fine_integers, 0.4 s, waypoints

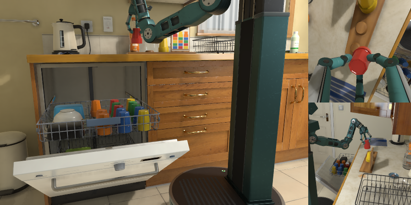R 387 -454 1050, 0 -34 -94, 8 94 -34, 45, tips 0 -31 152, 25 15 152, -28 16 152. Base. Camera 440 983 890, -10 -98 -19, -99 11 -1
38654,-45413,104996,1295,30823,-5343,4486,0,-3077,15184,2531,1461,15207,-2788,1609,15214,0,0,0

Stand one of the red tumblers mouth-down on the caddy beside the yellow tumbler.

31421,-52329,105802,2790,31226,-4013,3005,0,-2079,14841,1219,712,14594,-1445,843,14657,2,0,-5
